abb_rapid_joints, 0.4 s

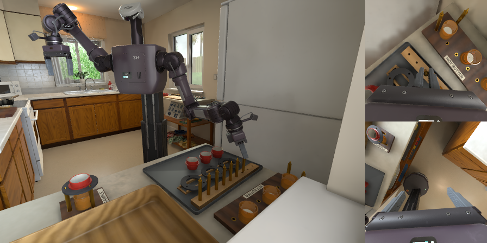R joints -9 139 37 122 -75 51 150, 374 -238 460, 0 0 -100, 0 -100 0, 110. L joints -10 18 39 101 16 -93 47, 305 620 111, -5 37 -93, 99 15 1, 12. Torso joints 817. Base. Camera 1059 557 452, -93 -27 -26, -27 96 -1
T_ROB_R: MoveAbsJ [-8.7,139.3,37.0,121.7,-74.6,51.1,150.0], vmax, fine, tool0;
T_ROB_R: g_MoveTo 110.0;
T_ROB_L: MoveAbsJ [-10.4,17.6,39.1,100.7,16.0,-92.7,46.9], vmax, fine, tool0;
T_ROB_L: g_MoveTo 11.8;
Set_torso [817.4];
Set_base [0.0,0.0,0.0];

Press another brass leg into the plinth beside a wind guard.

T_ROB_L: MoveAbsJ [-0.4,24.9,40.5,87.9,13.9,-92.1,44.5], vmax, fine, tool0;
T_ROB_L: g_MoveTo 0.0;
Set_base [-0.1,0.0,0.0];
